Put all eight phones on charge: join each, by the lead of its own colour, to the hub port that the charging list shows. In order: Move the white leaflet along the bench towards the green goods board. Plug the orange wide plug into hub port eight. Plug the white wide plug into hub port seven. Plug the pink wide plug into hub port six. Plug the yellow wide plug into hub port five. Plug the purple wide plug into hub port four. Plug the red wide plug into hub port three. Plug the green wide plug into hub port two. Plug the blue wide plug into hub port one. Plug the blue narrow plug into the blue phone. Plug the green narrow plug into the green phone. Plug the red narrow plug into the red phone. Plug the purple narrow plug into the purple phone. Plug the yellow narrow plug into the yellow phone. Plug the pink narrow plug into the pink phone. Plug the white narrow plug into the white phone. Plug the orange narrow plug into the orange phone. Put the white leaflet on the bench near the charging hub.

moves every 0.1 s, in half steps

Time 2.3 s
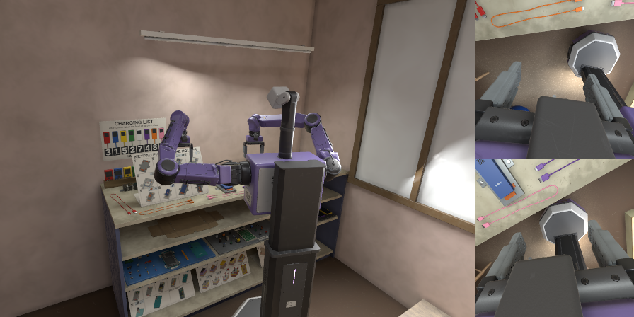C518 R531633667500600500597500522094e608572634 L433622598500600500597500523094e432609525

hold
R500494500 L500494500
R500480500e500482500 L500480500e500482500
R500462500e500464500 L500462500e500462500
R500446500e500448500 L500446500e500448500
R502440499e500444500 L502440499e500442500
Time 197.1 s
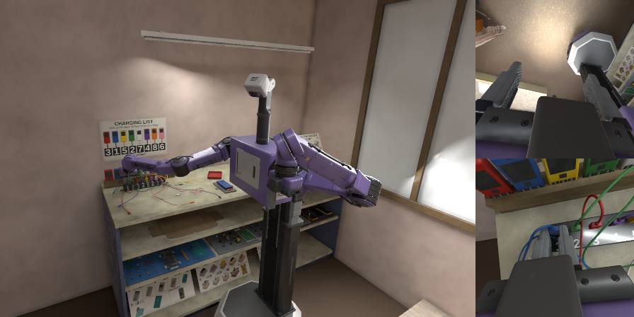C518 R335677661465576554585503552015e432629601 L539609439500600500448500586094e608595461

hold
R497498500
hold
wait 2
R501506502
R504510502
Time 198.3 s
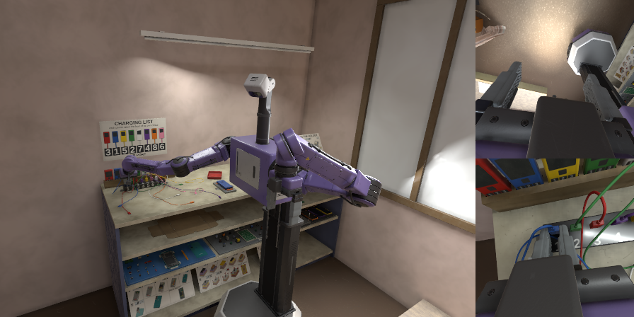C518 R335680661465576554585503552015e432630601 L539609439500600500448500586094e608595461

R500520503499500498500
R500524503
R500528503498502497500e499512518
hold
hold
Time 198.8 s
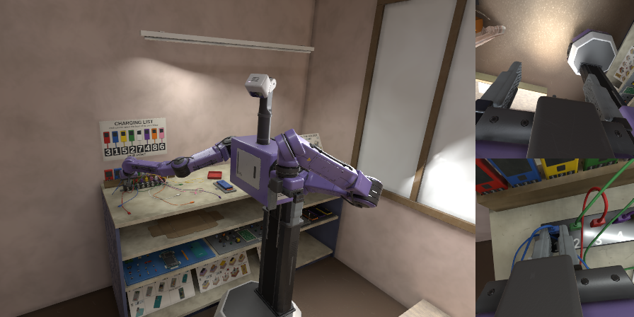C518 R335682661465576555586502551015e432631603 L540609438500600500448500586094e608595461

R500508500499500498500
R500500500500498500500
R502498499
hold
hold
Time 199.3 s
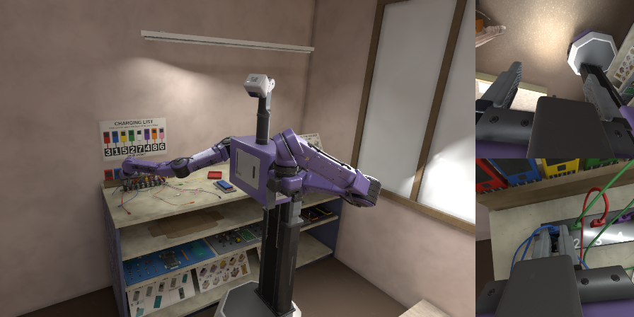C518 R335682661465576554585502552015e433631602 L539609439500600500448500586094e608595461

hold
R500498500500500500510
R501498502500500500504
R501496502
R501494502
hold
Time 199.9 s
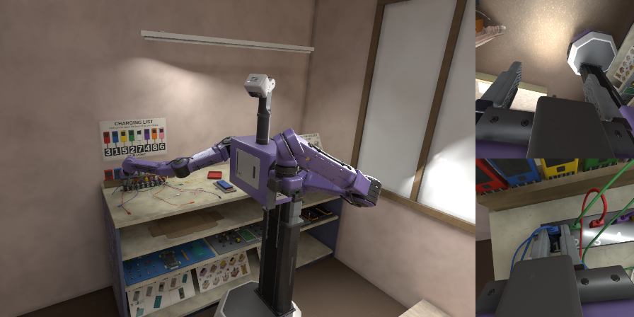C518 R335681661465576554585502552019e433631602 L539609439500600500448500586094e608595461

hold
hold
R500500500502500499481
hold
hold
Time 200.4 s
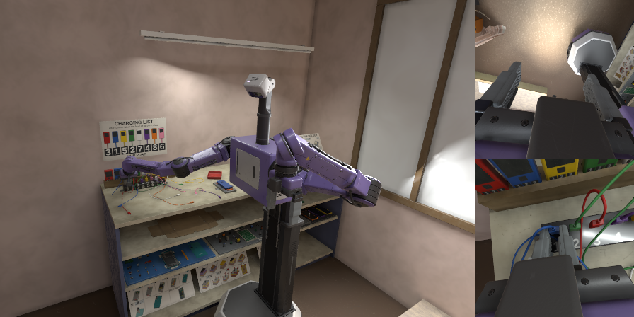C518 R335681661465576555585501552015e433631602 L539609439500600500448500586094e608595461

hold
R498502501498500501500
R498506501
R497510500497500500500
R497514500
R496516501496500498500
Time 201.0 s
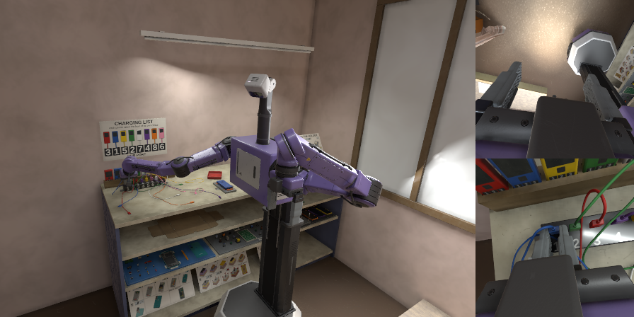C518 R335681661465576554585502552015e432631602 L540609439500600500448500586094e608595461

hold
R497512500497500500500
R499502498500500500500
R499498498501500502500
R499496498
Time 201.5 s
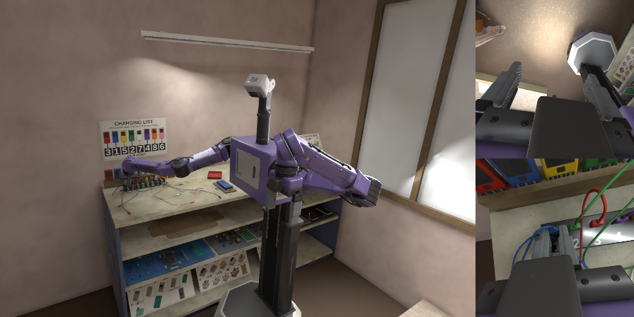C518 R335681661465576554586502552015e432631602 L539609439500600500448500586094e608595461

hold
hold
R499496498500500500510
R499496498500500500506
hold
hold
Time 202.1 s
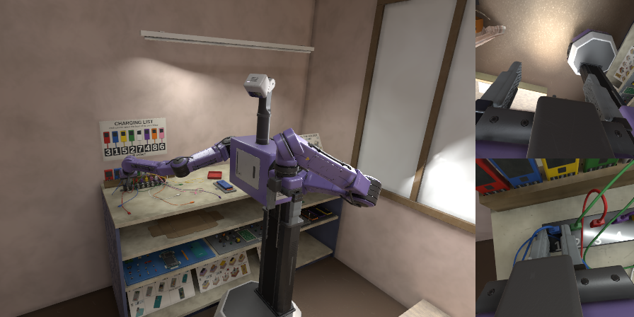C518 R335680661465576554586502551021e432630602 L539609439500600500448500586094e608595461

R502500499
R505490494
R511476484
R518456474e515494456
R522448463498500501500
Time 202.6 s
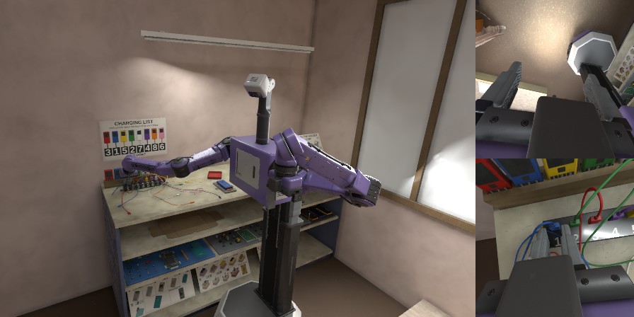C518 R336677658465576554586502552021e433630597 L539608439500600500448500586094e608595461

R521454459490502503500
R516470455476504505500
R513488450460508507500
R508502444447512510521
R507508437436516508500e490444493
